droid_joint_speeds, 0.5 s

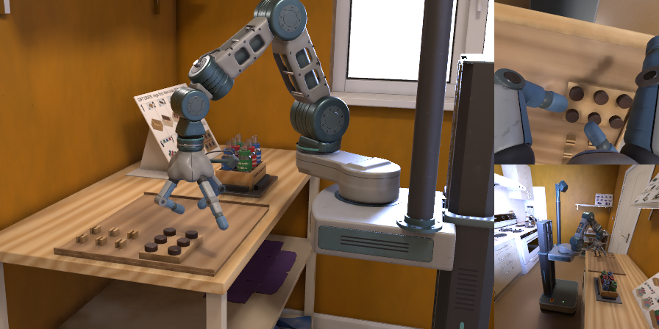R joints 32 -77 19 117 0 43 -11, 442 153 874, 0 0 -100, 55 83 0, 38, tips 0 -29 128, 124 0 138, 0 28 127, -124 0 138. Torso joints 573. Base. Camera -69 1365 1331, 29 -93 -25, -95 -30 1

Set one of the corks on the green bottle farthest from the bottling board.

[-0.01, 0.00, 0.06, 0.01, 0.00, -0.07, 0.00, 0.76, 0.000, 0.000, 0.000, 0.000, 0.000, 0.000, 0.000, 0.000, 0.000, 0.000, 0.000, 0.000, 0.000, 0.000, 0.000, 0.000]
